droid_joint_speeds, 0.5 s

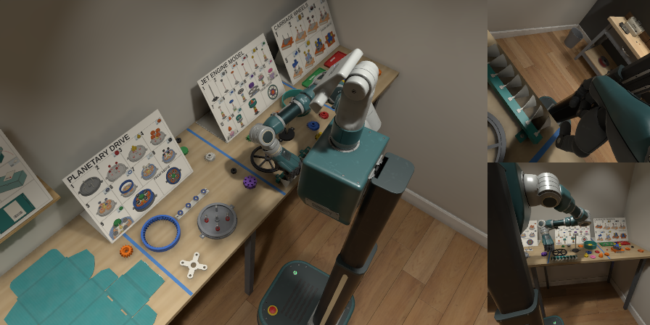R joints 52 49 -85 122 88 -102 -120, 256 -151 88, 0 0 -100, -96 -27 0, 15, tips 18 26 107, 17 68 107, 6 43 75, -10 40 66, -21 39 59. Torso joints 827. Base. Camera -109 724 1351, 33 -52 -79, -84 -54 0

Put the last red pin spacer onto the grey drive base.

[0.00, 0.00, 0.00, 0.00, 0.00, 0.00, 0.00, 0.85, 0.000, 0.000, 0.000, 0.000, 0.000, 0.000, 0.000, 0.000, 0.000, 0.000, 0.000, 0.000, 0.000, 0.000, 0.000, 0.000, -0.031, -0.224, -0.005]
